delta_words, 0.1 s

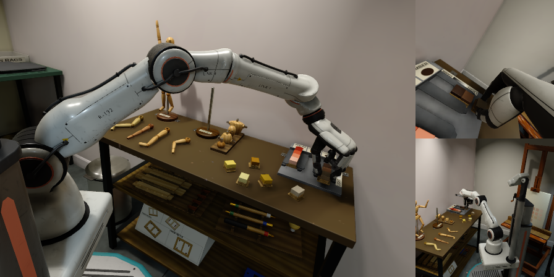R 444 396 663, 6 100 -2, 87 -6 -48, 11, tips 23 42 176, 23 85 178, 10 64 89, -14 61 80, -31 60 73. Base. Camera 450, 5 43 90, 99 -11 0

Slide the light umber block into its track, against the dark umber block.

R right 3 down 5 tipaway 0 close 11t503523493i503479492m500500500r500500500l501500500 B500500500
